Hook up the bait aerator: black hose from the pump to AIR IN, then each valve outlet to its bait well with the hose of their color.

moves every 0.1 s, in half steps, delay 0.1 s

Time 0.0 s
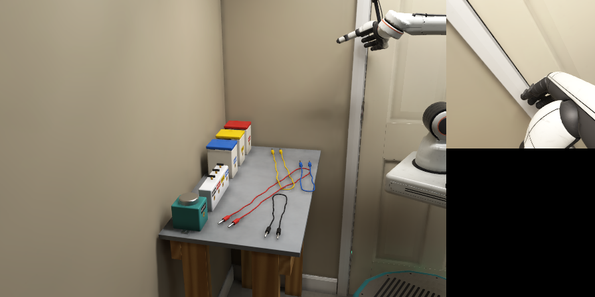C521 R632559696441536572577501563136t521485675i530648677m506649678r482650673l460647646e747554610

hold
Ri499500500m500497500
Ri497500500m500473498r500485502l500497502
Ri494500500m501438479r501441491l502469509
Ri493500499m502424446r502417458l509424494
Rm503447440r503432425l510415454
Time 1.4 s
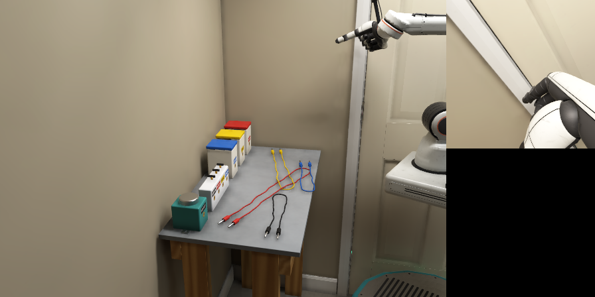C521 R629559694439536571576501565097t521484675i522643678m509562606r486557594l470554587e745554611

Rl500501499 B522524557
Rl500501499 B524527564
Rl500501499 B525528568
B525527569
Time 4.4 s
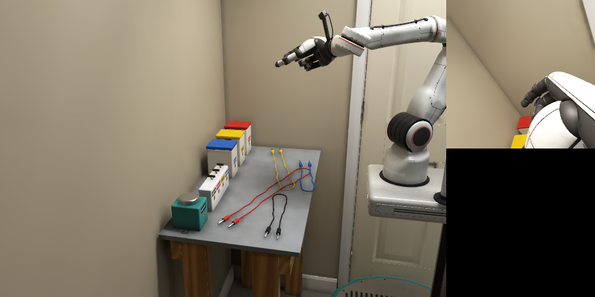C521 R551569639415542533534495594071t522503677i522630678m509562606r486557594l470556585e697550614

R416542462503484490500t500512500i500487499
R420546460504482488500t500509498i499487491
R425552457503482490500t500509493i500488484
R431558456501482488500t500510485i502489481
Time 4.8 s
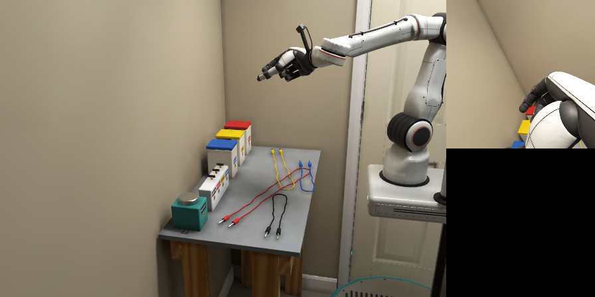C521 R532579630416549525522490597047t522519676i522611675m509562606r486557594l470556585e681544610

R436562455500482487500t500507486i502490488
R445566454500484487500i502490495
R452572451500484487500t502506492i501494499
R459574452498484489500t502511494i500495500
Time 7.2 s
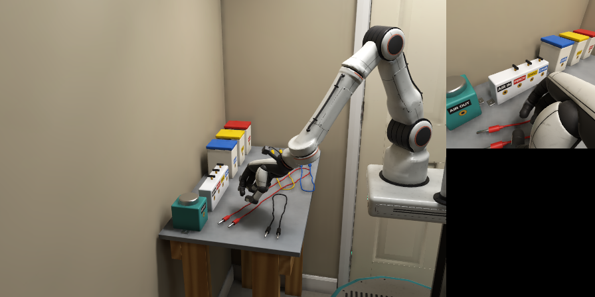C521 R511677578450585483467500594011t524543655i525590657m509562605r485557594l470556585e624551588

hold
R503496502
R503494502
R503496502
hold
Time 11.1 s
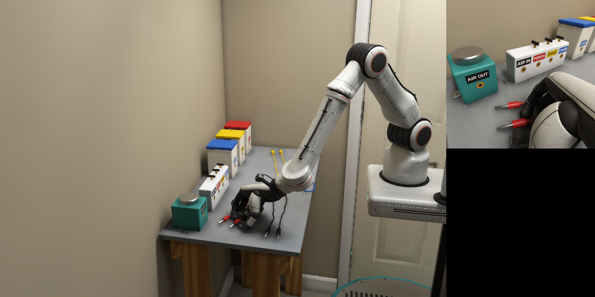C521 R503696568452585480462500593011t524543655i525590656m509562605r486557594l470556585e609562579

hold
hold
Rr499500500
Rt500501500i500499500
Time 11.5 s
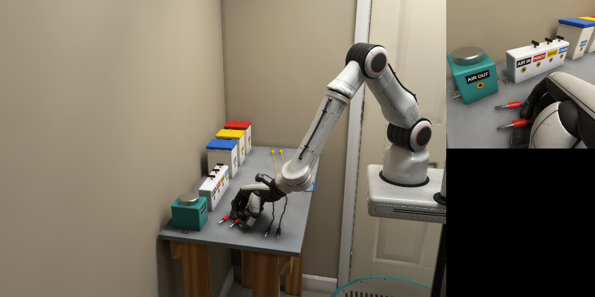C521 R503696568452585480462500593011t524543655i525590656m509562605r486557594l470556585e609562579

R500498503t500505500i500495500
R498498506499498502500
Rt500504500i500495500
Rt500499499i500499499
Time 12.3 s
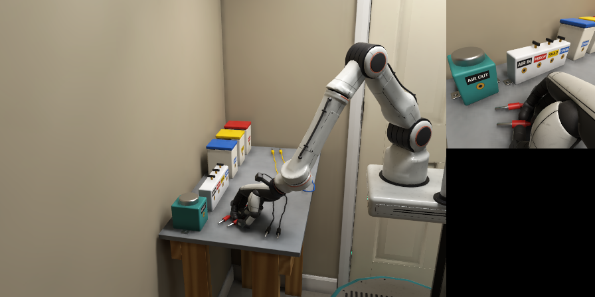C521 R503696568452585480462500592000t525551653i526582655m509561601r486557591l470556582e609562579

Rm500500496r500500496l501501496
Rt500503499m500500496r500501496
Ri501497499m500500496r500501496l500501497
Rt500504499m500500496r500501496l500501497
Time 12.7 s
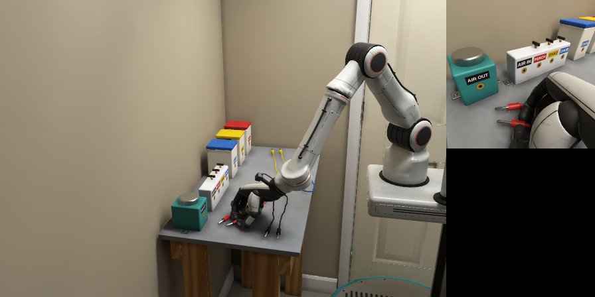C521 R503696568452585480462500592000t525551654i526581655m509562595r486558585l470557577e609562579

Rm500500496r500501496l500501497
Ri500496499m500501496r500501497l500501497
Rr500502497
Rm500502498l500501498
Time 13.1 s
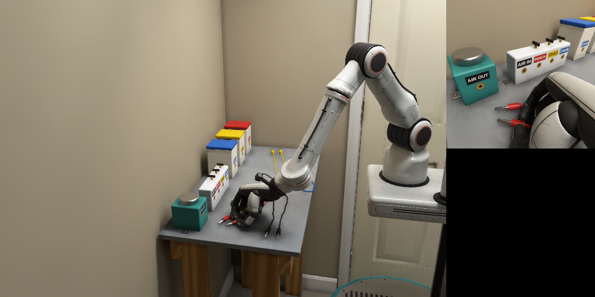C521 R503696568451585480462500592000t525552654i526581655m509562590r486559581l469559573e609562579

R502498501t500505498i501494498r499502499
R505480506500506500500t500507497i501493497r499502499
R510456513500514500500t500505498i501495498m500501499
R524442531500524500500
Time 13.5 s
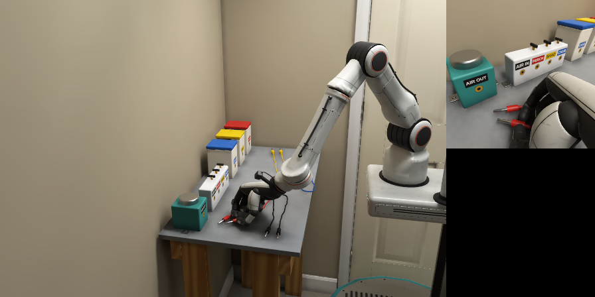C521 R503693569451585481465500594000t525551654i526580656m509564589r486561579l469559572e610561580

R541444553501532498500t500506497i501495497
R552460571501536498500t500507497i501493497
R556474582501536498500t501508496
R559486584500536497500t501509496i502491496
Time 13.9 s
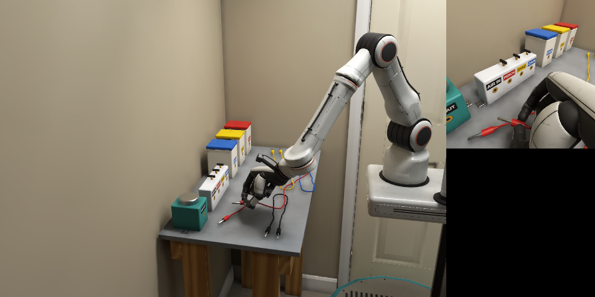C521 R514683585448585495491500600000t525551654i526580656m509565589r486561579l469559572e619554585

R561490585500536497500t501510495i502491495
R561494585501536498500
R561496585501538498500t501511495i502490495
R562496581501538498500
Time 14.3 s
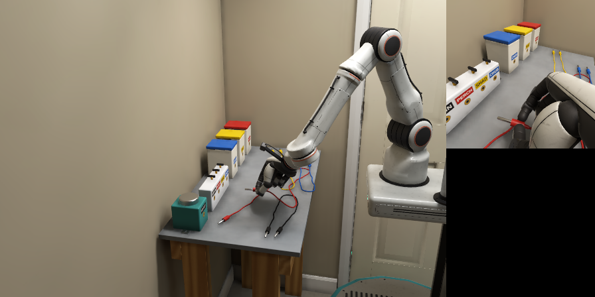C521 R525681601449586507514501599000t525551654i526580656m509565589r486561579l469559572e622551588

R560496577501538498500
R559498574501538498500
R556498572501538498500
R556498572501538498500
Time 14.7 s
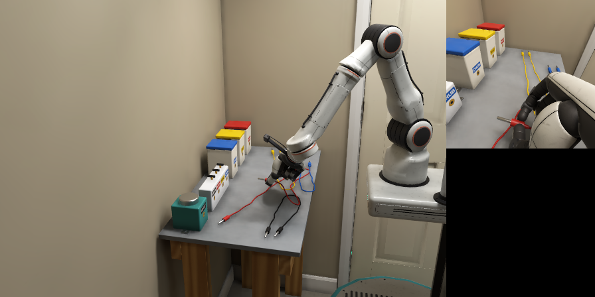C521 R538681618454586520541501591000t525552654i527580656m509565589r486561579l469559572e624550592

R555498571501538498500
R552500571503538500500
R549500574503538500500
R547500578501538498500
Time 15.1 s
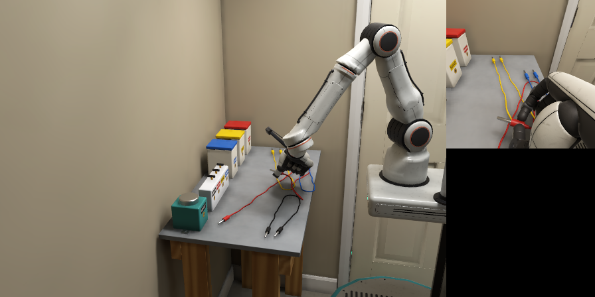C521 R552681637462586534568501574000t525552654i527580656m509565589r486561579l469559572e624549598

R545500584501538498500
R543500587501538498500
R539500589503538500500
R536500592503538500500
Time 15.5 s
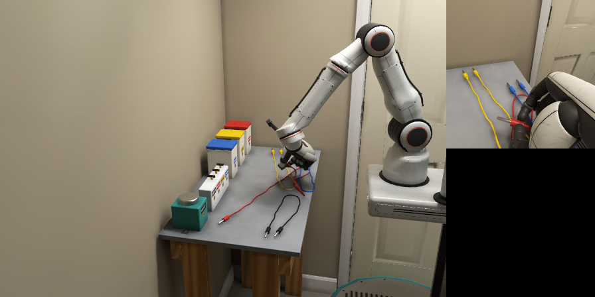C521 R560681654472587542584500555000t525552654i527580656m509565589r486561579l469559572e622550603

R535502596501538498500
R533502600500536500500
R533504600502534501500
R530504600501532498500
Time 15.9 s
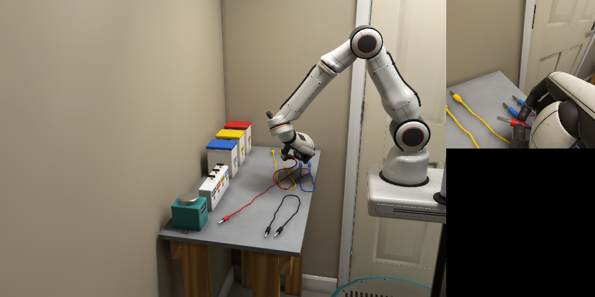C521 R569682675485587547596501529000t525552654i527580656m509565589r486561579l469559572e618553612

R529504602501532498500
R527508600500530500500
R527514600500526500500
R524528595500520500500
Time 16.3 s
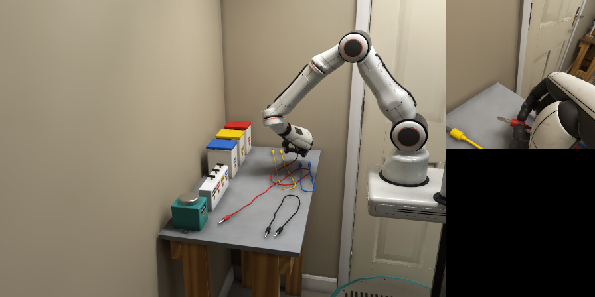C521 R576684700498588548600500504000t525552654i527580656m509565589r486561579l469559572e612560628

R519542582500516500500
R513548560502510501500
R506544535502504501500
R502526514
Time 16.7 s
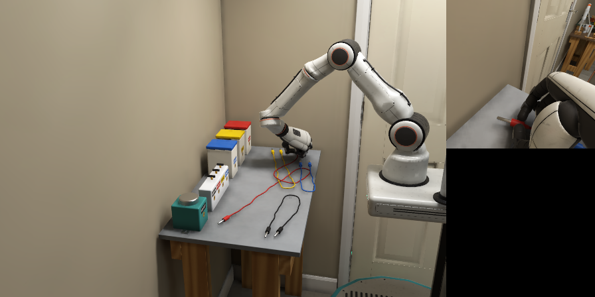C521 R580693713502588547600500495000t525552654i527580656m509565589r486561579l469559572e608566637

R502510504503500500500
Rt500510496
Rt500507497i501493496
Rt500504498i500495497
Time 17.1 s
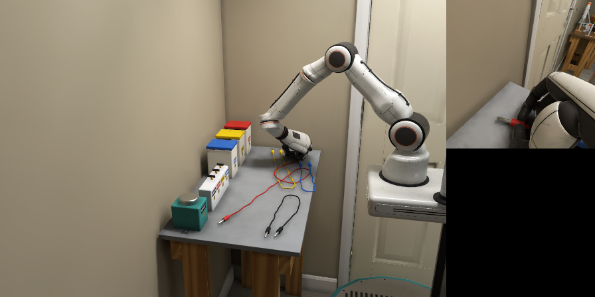C521 R580696715503588548600500495000t525552655i527580656m509565589r486561579l469559572e606569639

R501498498
R500498497
R501498496t500505498i501495498
hold
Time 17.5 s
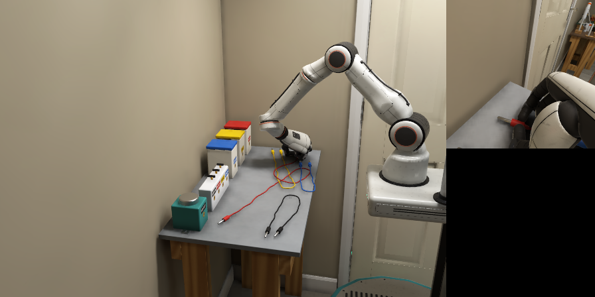C521 R580695714503588548600500495000t525551654i526580656m509565589r486561579l469559572e606569639

R501498498
hold
hold
Rt500503499i500497499
Rt500501500i500499500
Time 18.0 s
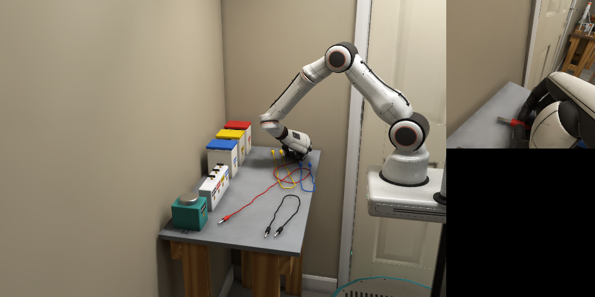C521 R579695714503588548600500495000t525551655i526580656m509565589r486561579l469559572e606569639

Rt500499500i500501500
Rt500498500i500502500
Rt500497500i500503500
Rt500497500i500503500
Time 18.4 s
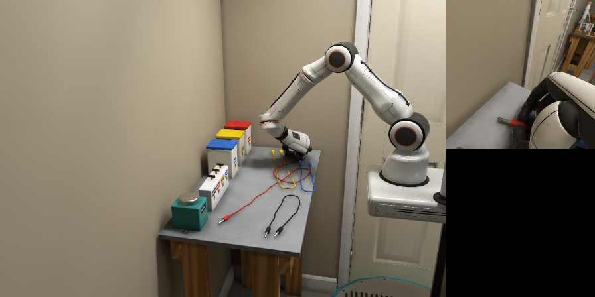C521 R579695714503588548600500495001t525550655i526581657m509565589r486561579l469559572e606569639

Rt500494500i499507500m500499504r500499502l500499502
Rt500492500i499509500m500498510r501495505l501496504
Rm500497510r500499507l500499506
Rt499497500i499504500m500499510r500499505l501499504
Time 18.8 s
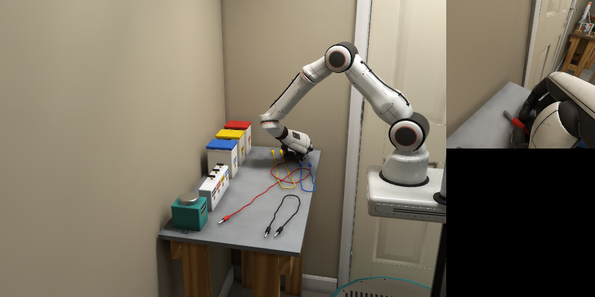C521 R579695714503588548600500495011t525544655i525588657m509563593r486559582l469558574e606569639

Rm500500507r500499503l501499508
Rr500501505
Rm500500503r500501505l501499505
Rr500500503
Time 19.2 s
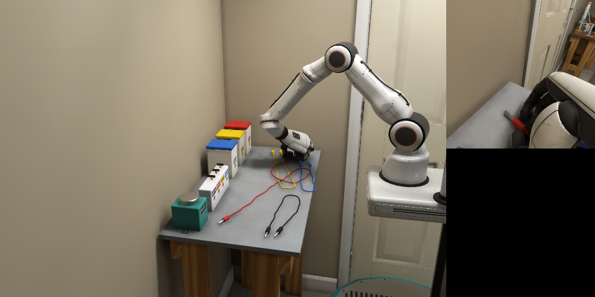C521 R580695714503588548600500495015t524541655i524593657m509562604r486558588l469555583e606569639

Rr500499502
Rr500499502
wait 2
R503492500500496500500
R503476500500488500500
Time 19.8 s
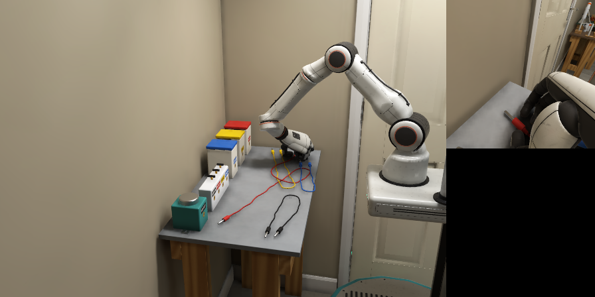C521 R580695714503588548600500495015t524541655i524593657m509562605r486557593l470555584e606568639

R502456494500482500500
R497438478500478500500
R492436457502474501500
R483456430502470501500
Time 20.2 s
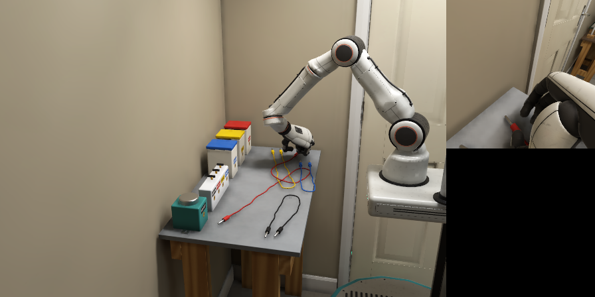C521 R579687712497588548600500508015t524541655i524593657m509562605r486557593l470555584e612562634

R477480410500468500500
R475494404501466498500
R476498402502464501500
R475498404502466501500
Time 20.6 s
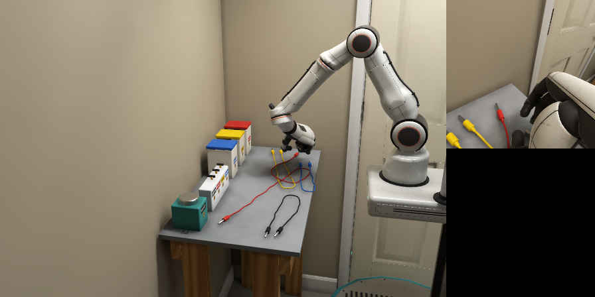C521 R573681694484587547595500532015t524541655i524593657m509562605r486557593l470555584e620553620

R475498404500466500500
R472500407497464500500
R471502406497464500500
R467502408499466502500
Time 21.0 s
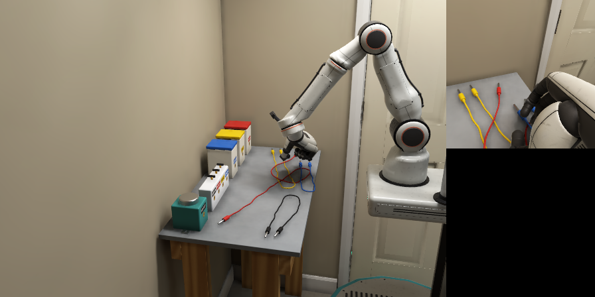C521 R566680672472586542583499556015t524541655i524593657m509562605r486557593l470555584e625549610

R463502410499466502500
R459502412499464502500
R456502412497464500500
R452500414497464500500
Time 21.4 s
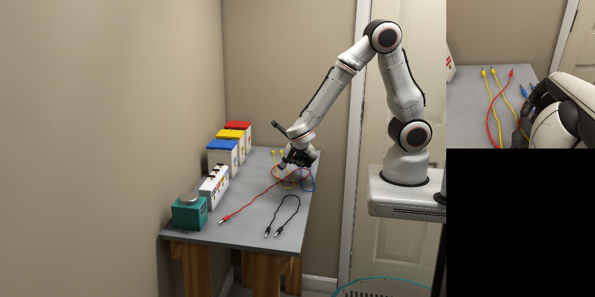C521 R556681648461586532562499578015t524541655i524593657m509562605r486557593l470555584e628547601

R449500417499466502500
R445502419499466502500
R441502419498464503500
R440500423496466502500
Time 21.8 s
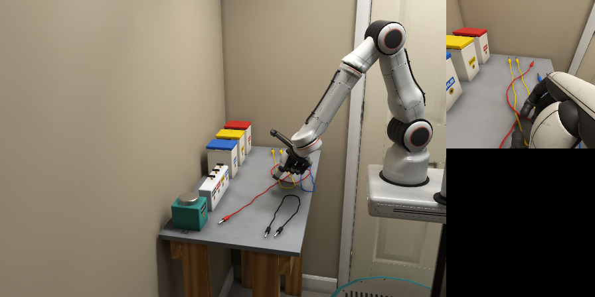C521 R544681629453586521540499592015t524541655i524593657m509562605r486557593l470555584e627548596

R437500423497466500500
R435500424499466502500
R433500425499466502500
R432500427499466502500
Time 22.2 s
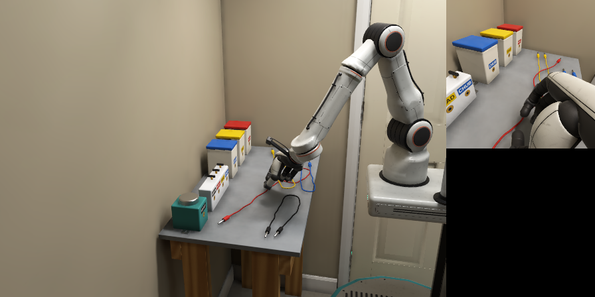C521 R532682613450586510519499598015t524541655i524593657m509562605r486557593l470555584e625549593

R431502429498466503500
R431504429498466503500
R431506431499464502500
R431508431499464502500
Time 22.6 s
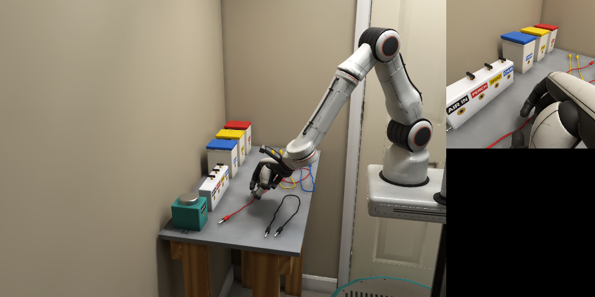C521 R517683596448585497494500600015t524541655i524593657m509562605r486557593l470555584e620552589

R437512438498464503500
R445518447498464503500
R457522460498468503500
R470520477498476503500
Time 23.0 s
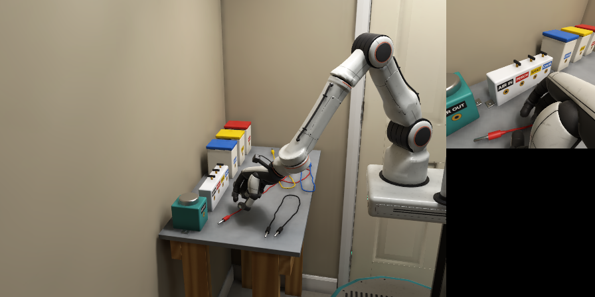C521 R502687579451585482464500593015t524541655i524593657m509562605r486557593l470555584e613557586

R484516491499484502500
R494508501499492502500
R499500504
hold
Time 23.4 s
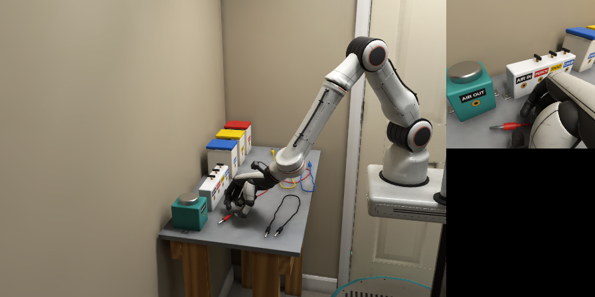C521 R499690577453585476455500589015t524541655i524593657m509562605r486557593l470555584e611558586

hold
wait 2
R502498504
hold
hold
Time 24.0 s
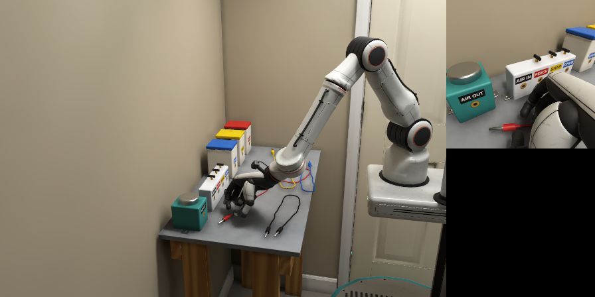C521 R499690577453585476455500589015t524541655i524593657m509562605r486557593l470555584e611558586

R486508495500502500500t500501500i500499500
R474518488500504500500t500505500i500495500
R477526490
R490522497i501495500
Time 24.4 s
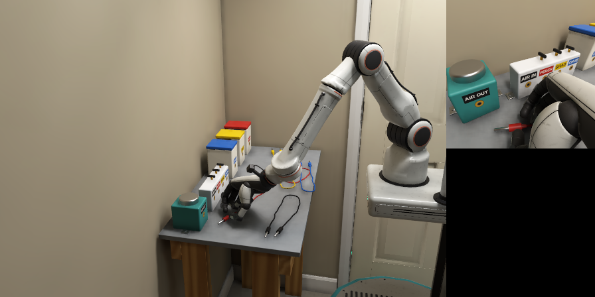C521 R495693575452585477456500590011t524544655i525590657m509562605r486557593l470555584e608561585

R497514500t500502500i501494500
Rt500502500
Rt500502500i500494500
Rt500503500i500494500
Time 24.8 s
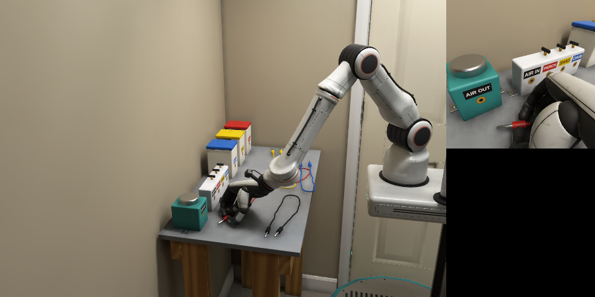C521 R494696575452585477457500590004t524547655i526584657m509562605r486557593l470555584e605563584

Rt500504500i500494500
Rt500500499i500499499
Rt501504498i501496497m500500498r500500499l500500499
Rt501508496i502492495m500499495r500500496l501500496
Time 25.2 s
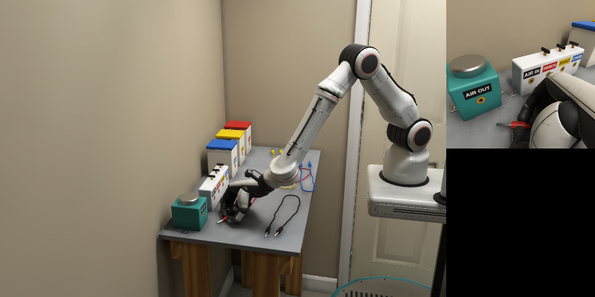C521 R494696575452585477457500590002t524548655i526580657m509562605r486557593l470555584e605563584

Rt501511495i502490494
R502498501i501491495m500500495r500500496l501501496
Rt501511495i501491496m500500495r500500496l501501496
Rr500500496
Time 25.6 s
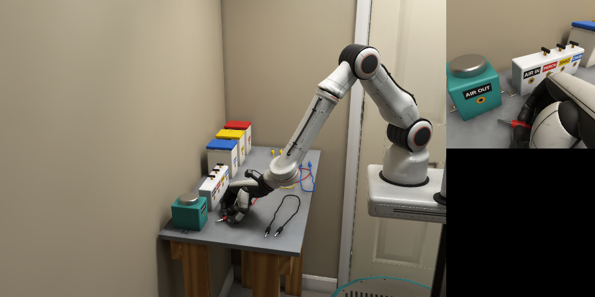C521 R494696575452585477457500590000t525550654i526578655m509561599r486557588l470556580e605563584

Rm500500496r499501496l500501497
Rm500500496r499501496l500501497
R506486502500504500500
R512466504500512500500m500501496r500501497l500501497
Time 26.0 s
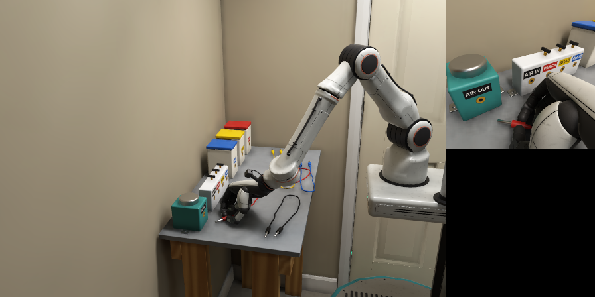C521 R494696575452585477457500590000t525550654i526578656m509561594r486558583l470557575e605563584

R518454509500522500500
R523456520501530498500
R524464528501534498500t501511495m500502498r500502498l500501499
R524474535500534497500
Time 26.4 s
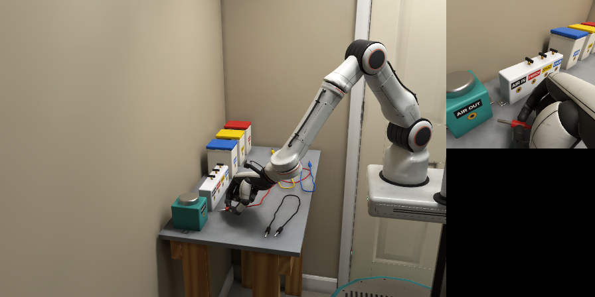C521 R498687579449585486474500597000t525550654i526578656m509562590r486559581l469558573e609560583

R521484538500534497500
R520488543501536498500
R522494544501536498500
R522496547500534497500
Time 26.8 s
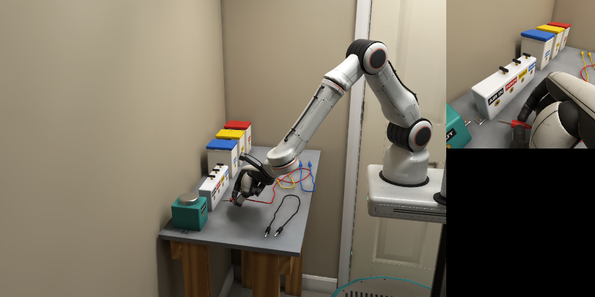C521 R503684589448585502504500600000t525550654i526578656m509564589r486560580l469559572e610560583

R521498548500534497500
R521498548501536498500
R522498547501536498500
R521498548500534500500
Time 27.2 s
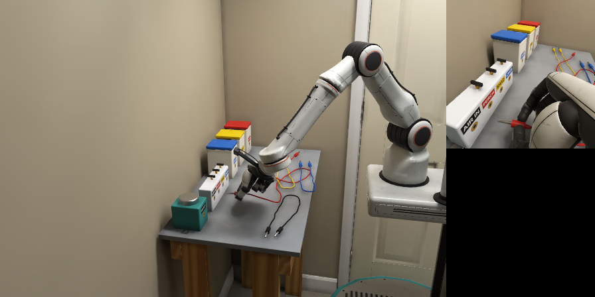C521 R507684599451586513527500596000t525550654i526578656m509564589r486560580l469559572e607561584

R523500550500534500500
R523502550500536497500
R523502550500536497500
R523504552501534498500
